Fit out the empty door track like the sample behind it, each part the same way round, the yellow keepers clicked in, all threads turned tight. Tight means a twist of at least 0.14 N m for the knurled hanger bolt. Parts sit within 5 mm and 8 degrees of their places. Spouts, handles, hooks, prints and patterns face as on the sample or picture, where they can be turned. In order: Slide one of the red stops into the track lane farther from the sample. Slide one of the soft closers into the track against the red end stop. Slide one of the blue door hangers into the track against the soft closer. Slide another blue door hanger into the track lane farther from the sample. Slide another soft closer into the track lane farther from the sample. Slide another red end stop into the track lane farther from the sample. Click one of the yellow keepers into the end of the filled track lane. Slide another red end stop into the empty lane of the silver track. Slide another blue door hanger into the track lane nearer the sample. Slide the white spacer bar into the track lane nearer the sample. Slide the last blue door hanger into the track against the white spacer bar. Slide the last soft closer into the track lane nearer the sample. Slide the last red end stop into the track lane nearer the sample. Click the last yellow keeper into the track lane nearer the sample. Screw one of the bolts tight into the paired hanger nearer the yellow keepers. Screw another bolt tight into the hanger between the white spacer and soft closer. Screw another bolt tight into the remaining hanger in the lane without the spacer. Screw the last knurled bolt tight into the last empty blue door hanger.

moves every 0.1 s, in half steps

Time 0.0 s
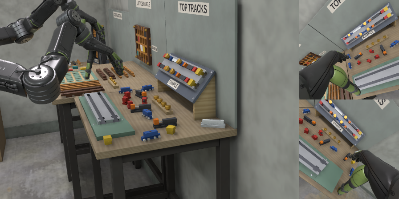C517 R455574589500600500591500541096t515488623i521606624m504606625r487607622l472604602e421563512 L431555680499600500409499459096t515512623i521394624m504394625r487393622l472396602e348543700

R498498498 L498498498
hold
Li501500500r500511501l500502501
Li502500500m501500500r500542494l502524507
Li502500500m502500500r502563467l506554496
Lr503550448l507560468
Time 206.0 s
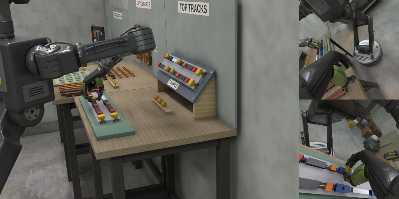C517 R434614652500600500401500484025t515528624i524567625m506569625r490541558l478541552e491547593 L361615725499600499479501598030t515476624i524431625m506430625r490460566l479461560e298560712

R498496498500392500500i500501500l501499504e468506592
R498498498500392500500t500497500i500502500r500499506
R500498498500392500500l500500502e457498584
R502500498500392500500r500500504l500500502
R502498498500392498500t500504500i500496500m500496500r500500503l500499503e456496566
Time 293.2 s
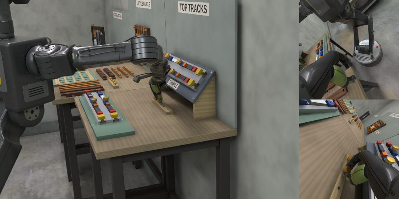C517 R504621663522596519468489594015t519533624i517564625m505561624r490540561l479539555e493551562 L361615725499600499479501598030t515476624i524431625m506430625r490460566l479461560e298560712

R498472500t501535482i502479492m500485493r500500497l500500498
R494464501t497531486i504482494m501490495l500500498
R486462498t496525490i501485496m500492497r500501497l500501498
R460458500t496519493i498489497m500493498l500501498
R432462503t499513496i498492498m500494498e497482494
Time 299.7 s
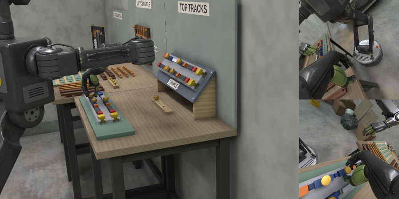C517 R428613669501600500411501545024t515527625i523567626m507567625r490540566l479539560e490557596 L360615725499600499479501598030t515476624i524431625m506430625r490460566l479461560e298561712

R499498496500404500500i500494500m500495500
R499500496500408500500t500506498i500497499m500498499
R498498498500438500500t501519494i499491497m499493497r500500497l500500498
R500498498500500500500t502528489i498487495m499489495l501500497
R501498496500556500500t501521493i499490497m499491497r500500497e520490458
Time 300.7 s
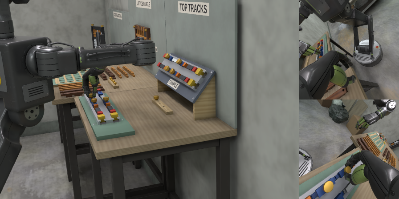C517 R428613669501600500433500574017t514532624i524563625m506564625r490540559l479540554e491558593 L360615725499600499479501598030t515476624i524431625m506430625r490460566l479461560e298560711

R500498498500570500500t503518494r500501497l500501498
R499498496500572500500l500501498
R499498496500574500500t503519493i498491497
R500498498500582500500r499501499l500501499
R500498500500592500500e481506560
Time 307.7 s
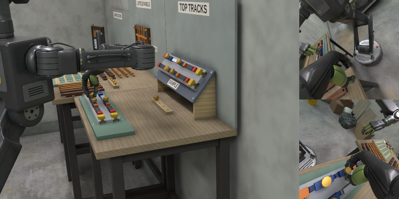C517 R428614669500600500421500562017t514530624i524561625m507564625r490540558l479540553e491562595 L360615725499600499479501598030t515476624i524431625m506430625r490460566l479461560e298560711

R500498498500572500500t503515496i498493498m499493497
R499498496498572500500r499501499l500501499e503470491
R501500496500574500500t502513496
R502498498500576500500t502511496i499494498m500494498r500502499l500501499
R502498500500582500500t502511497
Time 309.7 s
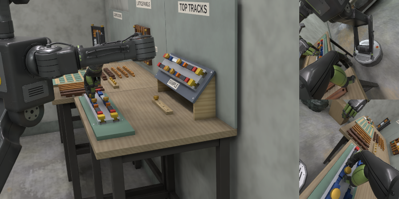C517 R428614669501600499452502588030t515524624i524569625m506569625r490540564l478540557e491554593 L360615725499600499479501598030t515476624i524431625m506430625r490460566l479461560e298560711

R502496500502430502500
R500496500502430502500r500500502e498526511
R500498500500428502500t500505500i500495500m500495500l501499502e495560519
R500500498500416500500e484572541
R499500496500404500500t500505500i500495500m500495500
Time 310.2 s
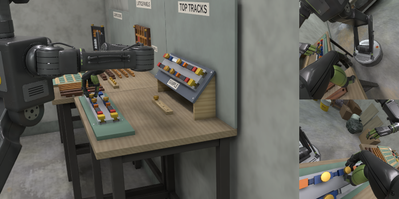C517 R428614669500600500406501533022t515528624i524565625m506565625r490540566l479539560e490564597 L360616725499600499479501598030t515476624i524431625m506430625r490460566l479461560e298560712

R499496496500408502500t500503499m500499499
R500496498502424502500t501515496i499493498m500494498r500501498l500501498
R500500498502480500500t502527490i498487496m499488495r500500497l500500497
R500498498500542498500t503532486i498484494m499485494l501500497e515490469
R501498496500578498500t503530487r500500497l501500497
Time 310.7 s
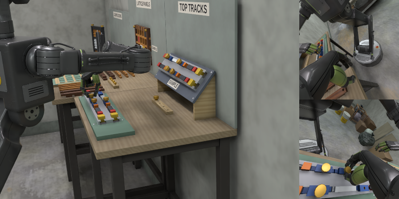C517 R428614669500600500400500508016t515532624i524563625m505563624r491540564l479539557e487567604 L360615725499600499479501598030t515476624i524431625m506430625r490460566l479461560e298560711

R501500496502594500500t503527489r500500497
R499498496502592500500t502524491i497486495m500487495l500500498
R500498498500580500500t502520493i497489497m500490497r499500497l500500498e513472466
R500498500500574500500t502516495i498492498m500493498l500500498
R500500498500572500500t501511497i499494498m500495498r500501497l500501498e503474491 Le502498502
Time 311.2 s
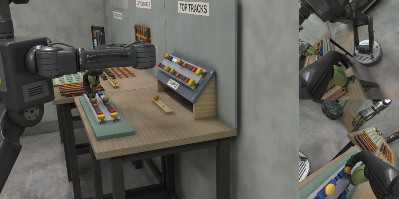C517 R428614669501600500442501581017t515531624i524562625m506563625r490540559l479539553e491561592 L360615725499600499479501598030t515476624i524431625m506430625r490460566l479461560e298560711

R499500496500574500500t501508498i499496499m501497499l500501498
R502500498500576500500t501505498i499497499m501498499r500501498
R502500498500584500500t501505499i499497499r499501499l500501499
R500500498500592500500t501507498m500497499r499502500l500501500
R500500500500600500500t501513497i499494498m500494498
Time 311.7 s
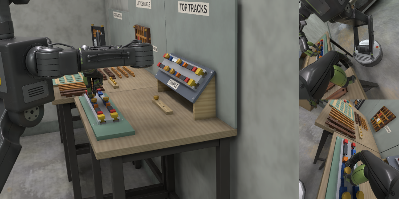C517 R428614669500600500517500598018t515530624i524563625m507563625r490542557l478541552e489561599 L360615725499600499479501598030t515476624i524431625m506430625r490460566l479461560e298560712

R502500500500606500500t502519494i498491497m499492497e453514597
R500498498500600500500t501509498i499496499m500496499r500499500e448508593
R500498498500586498500t500499500i500501500m500501500e448500581
R502498498500540498500t500497500i500503500m500503500
R502500498500474500500t501495500i500505500m500505500
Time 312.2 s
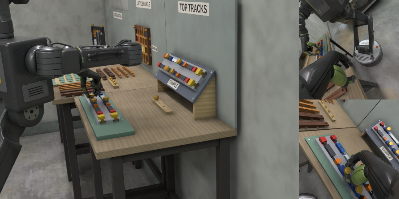C517 R428614670500600500572500569022t514528624i524564625m506565625r490541558l478541552e479563619 L360616725499600499479501598030t515476624i524431625m506430625r490460566l479461560e298560712

R501500496498428500500e541484439
R501498494498404500500 Le500504500
R499498496500396500500i500502500r500500502l500499502e546482408
R500498498500398502500m500501500l501497503
R500496498500406502500r500499506l501498505
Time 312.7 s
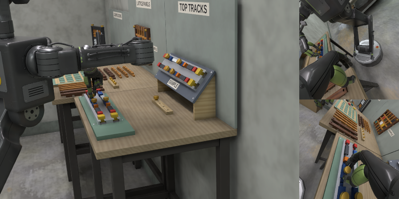C517 R428614669501600499492501600029t515525624i524569625m506569625r490541560l479539554e490559598 L360615725499600499479501598030t515476624i524431625m506430625r490460566l479461560e298560712

R500498498500416502500r500500504l500500503
R500496500502422502500r500500504l500500502
R502496500502426502500r500500502l500500502
R500498498500428502500r500500502
R500498500500428502500r500500502l501500502
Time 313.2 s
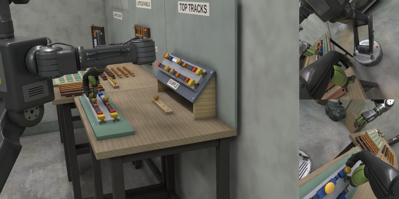C517 R428614669501600499428501569030t515525624i524569625m506569625r490541565l478539558e491557593 L360615725499600499479501598030t515476624i524431625m506430625r490460566l479461560e298560712

R500498500502420502500t500505500i500496500m500496500e490546528
R500498498502408500500 Le500504500
R499498496500404500500i500496500m500496500
R497496496500412500500i500499500m500499500
R498496498500444502500t501513497i499494499m500494498r500500498l500500499
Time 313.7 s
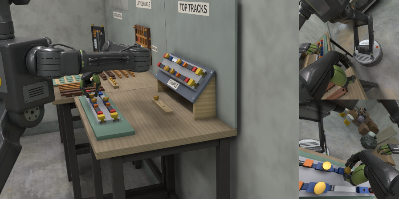C517 R428614669500600500400500496021t515529624i524565625m506565625r490541566l479539559e486566606 L360615725499600499479501598030t515476624i524431625m506430625r490460566l479461560e298560712

R500500498500506500500t502525491i498489496m499489495r500500497l500500497
R501500496502560498500t503532485i498485494m499485493
R501498496502586498500t503531486r500500497l501501497
R502498498500594500500i498484495m500484494r500500497e523476442
R500498498500586502500l501501498
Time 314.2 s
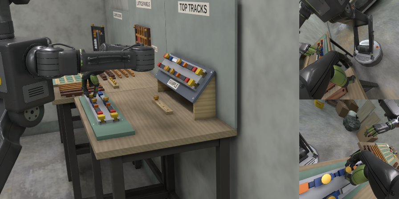C517 R428614669501600500417501555016t515533623i524563625m506564625r490541561l479540555e490564596 L360615725499600499479501598030t515476624i524431625m506430625r490460566l479461560e298560711

R500498498502576502500t503529487i497485495m499485493r500500497l500500498
R502500498500574500500t503525490i497488496m499488495l500500498e506468485
R499500496498574500500t502518494i498492498m499491497r500501497l500500498
R500498498500574500500t501514496i499494498m500493498r500501497l500501498
R500500498500578500500t501510497i500496498m500495498
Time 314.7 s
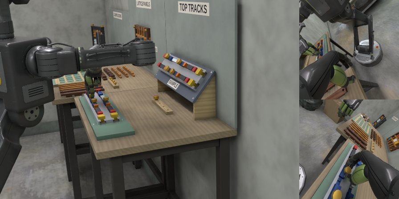C517 R428614669500600500472500596017t515531624i523563625m506564625r490542557l479540552e491558593 L360615725499600499479501598030t515476624i524431625m506430625r490460566l479461560e298560712

R502500498500588500500t501507498i500497499m500496499r500501498
R502500498500596500500t501508498l500501499
R502498500500604500500t501513496i499494498m500493497l500501500e462512589
R500500500500606498500t502522492i498489497m500489495r499501500
R500500498500596498500e444504594
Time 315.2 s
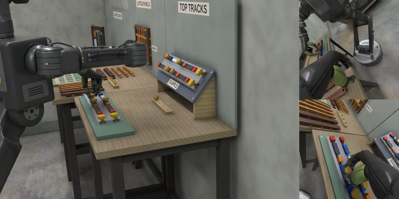C517 R428614669500600500560500580017t515531624i524562625m506564625r490543556l478542551e483563612 L360615725499600499479501598030t515476624i524431625m506430625r490460566l479461560e298560712

R500498498500578500500t503524491m500488495e453472572 Le502500502
R502498498500546500500 Le498508498
Rt503522492m499489496e488484516
Rt503520493i498491497m499490496
Rt503518494i498492497m500491496r500500499l500500499
